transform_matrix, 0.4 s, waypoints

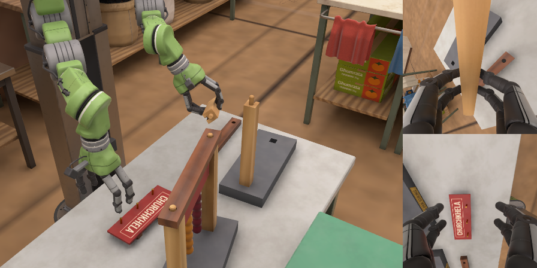R 434 -420 138, 0 1 -100, -100 0 0, 96, tips 18 -56 146, 18 56 147, -18 56 147, -18 -56 147. L 471 -8 176, 52 25 -82, -58 -60 -55, 23, tips 19 19 146, 18 -20 146, -18 -20 146, -18 19 146. Base. Camera 1057 -936 873, -45 67 -59, 83 55 -1
right matrix: -0.004 -1.000 0.004 0.434 -1.000 0.004 0.006 -0.420 -0.006 -0.004 -1.000 0.138; gripper: 0.096; thumb: 0.018 -0.056 0.146; index: 0.018 0.056 0.147; middle: -0.018 0.056 0.147; ring: -0.018 -0.056 0.147
left matrix: 0.625 -0.584 0.518 0.471 -0.763 -0.597 0.248 -0.008 0.164 -0.550 -0.819 0.176; gripper: 0.023; thumb: 0.019 0.019 0.146; index: 0.018 -0.020 0.146; middle: -0.018 -0.020 0.146; ring: -0.018 0.019 0.146
base: 0.000 0.000 0.000

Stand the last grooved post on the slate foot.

right matrix: -0.003 -1.000 0.004 0.434 -1.000 0.003 0.004 -0.420 -0.004 -0.004 -1.000 0.137; middle: -0.018 0.057 0.147; ring: -0.018 -0.057 0.147
left matrix: 0.645 -0.223 0.731 0.535 -0.516 -0.833 0.201 0.050 0.564 -0.507 -0.652 0.206; gripper: 0.008; thumb: 0.019 -0.012 0.129; index: 0.018 0.023 0.120; middle: -0.018 0.023 0.120; ring: -0.018 -0.022 0.120
